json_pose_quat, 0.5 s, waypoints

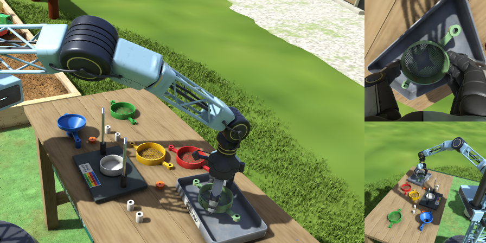R 779 486 826, 0 -1 -100, -29 96 0, 108, tips 0 -67 176, 30 58 178, 0 64 178, -30 57 178. Base. Camera 1096 -392 1652, -41 75 -52, 83 54 12
{"arm": {"position": [0.779, 0.486, 0.826], "rotation": [0.001, 0.146, -0.989, 0.002], "gripper": 0.108, "thumb": [0.000, -0.067, 0.176], "index": [0.030, 0.058, 0.178], "middle": [0.000, 0.064, 0.178], "ring": [-0.030, 0.057, 0.178]}, "base": [0.000, 0.000, 0.000]}

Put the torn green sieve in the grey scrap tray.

{"arm": {"position": [0.780, 0.486, 0.789], "rotation": [0.000, 0.145, -0.989, 0.002], "gripper": 0.093, "thumb": [0.000, -0.045, 0.176], "index": [0.030, 0.048, 0.178], "middle": [0.000, 0.048, 0.178], "ring": [-0.030, 0.047, 0.178]}}
